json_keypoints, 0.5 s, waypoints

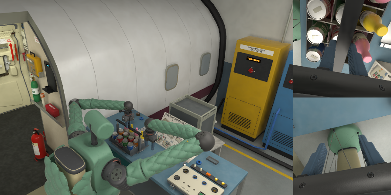R 500 -63 240, 0 0 -100, 0 -100 0, 60. L 611 314 191, 0 0 -100, 100 1 0, 23. Base. Camera -604 -1103 1447, 63 62 -46, 71 -70 3
{"right": {"points": [499.9, -63.1, 360.5, 499.9, -23.4, 240.4, 500.2, -103.3, 240.6]}, "left": {"points": [610.5, 314.4, 311.4, 632.2, 314.3, 191.4, 589.1, 314.0, 191.3]}, "base": [0.0, 0.0, 0.000]}

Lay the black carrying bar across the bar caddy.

{"right": {"points": [499.7, -63.8, 360.6, 499.7, -23.9, 240.5, 500.0, -103.9, 240.6]}, "left": {"points": [610.8, 312.6, 294.0, 628.3, 313.4, 174.1, 594.2, 313.1, 173.9]}}
